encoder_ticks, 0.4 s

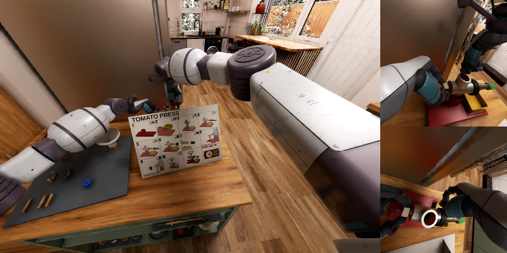R joints 123 7 -112 48 -88 85 -119, 906 -44 149, -48 -4 -88, 80 -44 -42, 0, tips 44 96 117, 41 136 150, 8 50 80. L joints 86 39 -62 82 79 -38 44, 903 71 128, -2 -72 -69, -100 4 -1, 9, tips 22 -39 152, 24 -79 154, 9 -56 78. Torso joints 449. Base. Head -10 41. Camera 215 -14 594, 75 -13 -65, -17 -99 0
3445,2133,769,2596,1050,3019,691,0,44,96,117,41,136,150,8,50,80,3029,2489,1340,2978,2947,1613,2547,9,22,-39,152,24,-79,154,9,-56,78,449,0,0,2048,1939,2513

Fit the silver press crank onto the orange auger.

3445,2133,769,2596,1050,3019,691,0,44,96,117,41,136,150,7,50,80,3030,2489,1340,2978,2947,1613,2547,21,21,-30,153,22,-87,154,9,-54,89,449,0,0,2048,1939,2513
